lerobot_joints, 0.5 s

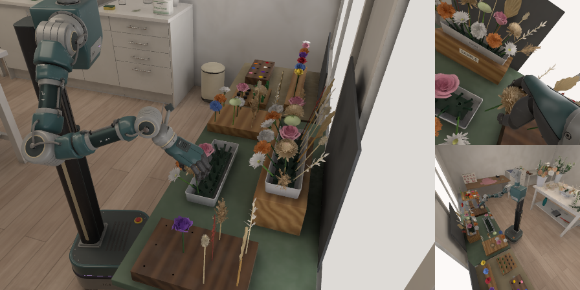R joints -5 45 15 110 43 -69 24, 490 -389 218, 10 17 -98, 96 -28 5, 46, tips 15 17 124, 21 77 126, 4 78 125, -12 73 121, -28 75 109. Torso joints 886. Base. Camera 546 -1186 893, 2 81 -59, 100 0 3
{"j1.pos": -4.7, "j2.pos": 44.6, "j3.pos": 15.1, "j4.pos": 109.9, "j5.pos": 42.7, "j6.pos": -68.9, "j7.pos": 23.5, "grip.pos": 48, "thumb_x.pos": 14.7, "thumb_y.pos": 16.6, "thumb_z.pos": 124.5, "index_x.pos": 21.1, "index_y.pos": 76.8, "index_z.pos": 125.8, "middle_x.pos": 4.0, "middle_y.pos": 77.9, "middle_z.pos": 125.3, "ring_x.pos": -12.4, "ring_y.pos": 73.3, "ring_z.pos": 121.3, "little_x.pos": -27.6, "little_y.pos": 74.9, "little_z.pos": 108.9, "t1.pos": 886.0, "forward.pos": 0.0, "left.pos": 0.0, "turn_left.pos": 0.0}

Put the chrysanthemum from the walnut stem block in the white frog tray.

{"j1.pos": -5.3, "j2.pos": 36.5, "j3.pos": 10.1, "j4.pos": 116.2, "j5.pos": 35.9, "j6.pos": -66.8, "j7.pos": 30.0, "grip.pos": 48, "thumb_x.pos": 14.7, "thumb_y.pos": 16.3, "thumb_z.pos": 123.5, "index_x.pos": 21.1, "index_y.pos": 76.2, "index_z.pos": 125.8, "middle_x.pos": 4.0, "middle_y.pos": 78.9, "middle_z.pos": 125.3, "ring_x.pos": -12.4, "ring_y.pos": 73.1, "ring_z.pos": 121.3, "little_x.pos": -27.5, "little_y.pos": 74.8, "little_z.pos": 108.9, "t1.pos": 886.1, "forward.pos": 0.0, "left.pos": 0.0, "turn_left.pos": 0.0}
